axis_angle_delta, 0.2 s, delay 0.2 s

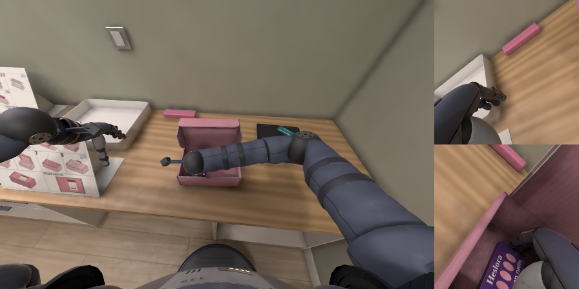R 482 79 816, 1 0 -100, 100 -2 1, 86, tips 15 -4 124, 21 96 126, 4 97 125, -13 97 122, -28 93 108. L 447 353 990, 0 0 -100, -100 0 0, 96, tips 15 12 123, 21 -106 124, 4 -106 125, -13 -107 121, -28 -105 102. Base. Head 0 49. Camera 128 0 1374, 66 0 -75, 0 -100 0

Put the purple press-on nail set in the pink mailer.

right position: 0.0 -0.1 -0.2; rotation: 0.00 0.99 -0.11 0.4; gripper: 9.5; thumb: 0.0 -0.5 0.0; index: 0.0 0.5 0.0; middle: 0.0 0.5 0.0; ring: 0.0 0.6 0.0; little: 0.0 0.4 -0.2
left position: 0.0 0.0 0.0; thumb: 0.0 0.0 0.0; index: 0.0 0.0 0.0; middle: 0.0 -0.1 -0.1; ring: 0.0 0.0 0.0; little: 0.0 0.0 0.0
base: 0.0 0.0 0.0
